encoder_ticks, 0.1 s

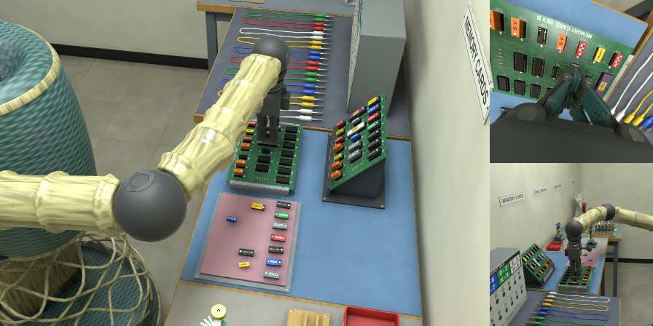R joints 104 -12 93 90 104 90 -101, 487 400 54, 0 0 -100, -40 92 0, 0. Torso joints 468. Camera 989 -457 911, -40 60 -69, 83 55 0
3235,1910,3103,3071,3230,3067,895,0,468

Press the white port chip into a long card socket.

3233,1910,3100,3072,3229,3066,895,0,468
